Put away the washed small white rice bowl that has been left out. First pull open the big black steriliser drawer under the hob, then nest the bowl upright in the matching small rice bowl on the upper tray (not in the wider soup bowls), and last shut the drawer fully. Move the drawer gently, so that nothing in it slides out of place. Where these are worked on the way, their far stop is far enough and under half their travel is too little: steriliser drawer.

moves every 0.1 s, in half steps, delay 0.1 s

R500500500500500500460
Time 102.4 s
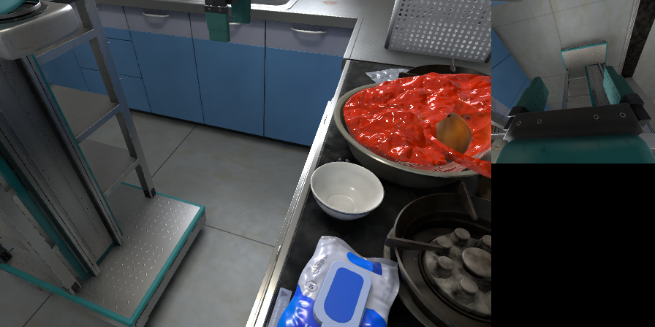C543 R491555407500600500464500407094e440445404

R504510499498496498460
R512528496494488497460
R522548495487478496500
R527564494483470494500
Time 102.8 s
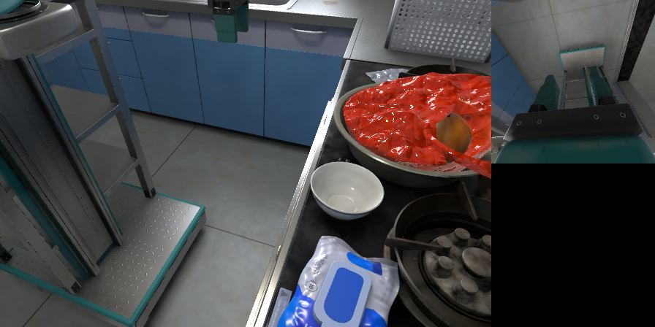C543 R492557406501600498467499405052e442447404

R532574496481466492500
R531574494483466492500
R533574494483464490500
R533574494481464490500
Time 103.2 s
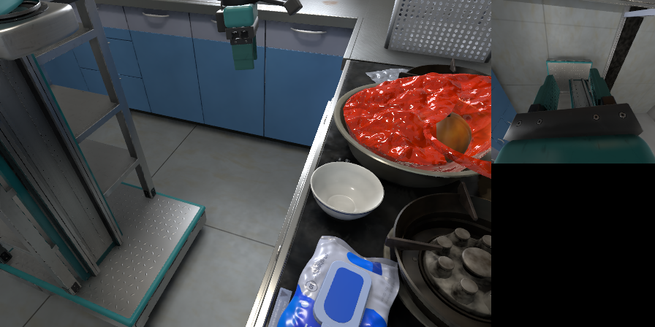C543 R499573405508599486492487401053e453456409

R534576496481464490500
R534574496481466490500
R533576494481466490500
R536576495481464490500
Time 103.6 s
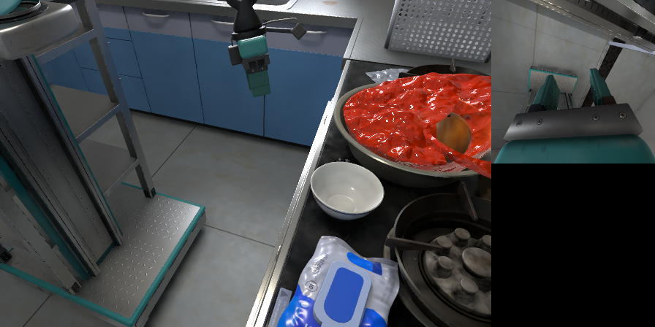C543 R505587404518596478512475404053e462469414

R536576495481464490500
R534572496481466492500
R536572495481466492500
R535570493481464490500
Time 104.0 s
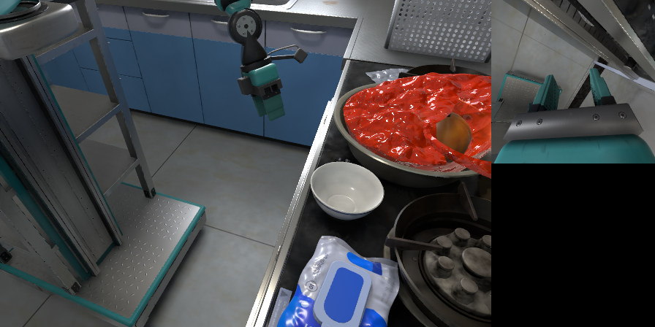C543 R513604403531590470535460416053e469485418

R536570495481464490500
R536570495483464490500
R538566495483466490500
R537566493481466490500
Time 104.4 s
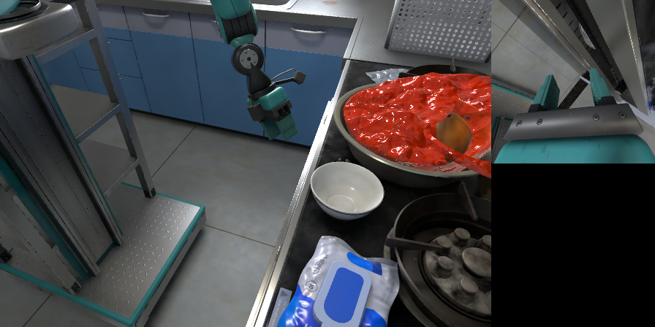C543 R519616402543585468550449430053e474501420

R539564491481466492500
R539562491481464492500
R541560491483464490500
R541556491483466490500
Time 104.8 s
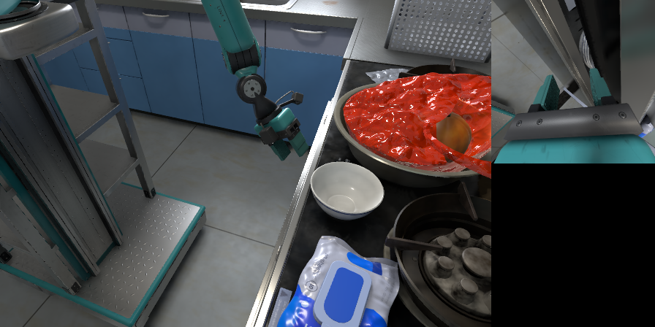C543 R528631400556577470563436455053e476518419

R541548487485470492500
R539542487489478495500
R535534487494488497500
R527526490
